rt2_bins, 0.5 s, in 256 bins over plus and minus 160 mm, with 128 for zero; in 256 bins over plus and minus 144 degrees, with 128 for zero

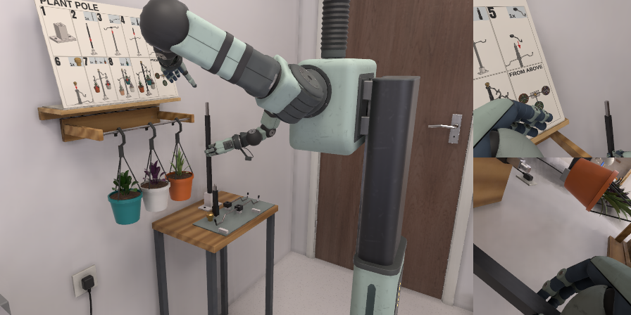R 632 -241 972, 95 -8 -31, 8 100 -1, 11, tips 13 26 104, 20 49 105, 5 49 105, -8 36 47. L 494 63 1288, -4 -70 -72, -92 30 -24, 81, tips 13 10 103, 18 -89 104, 3 -89 105, -11 -90 102. Base. Camera -215 917 1333, 50 -82 -26, -85 -52 -1

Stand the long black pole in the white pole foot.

0 128 128 119 128 128 128 255 128 128 128 128 128 128 128 128 128 128 128 128 128 128 128 128 128 128 0 128 128 128 128 128 128 128 128 128 128 128 128 128 128 128
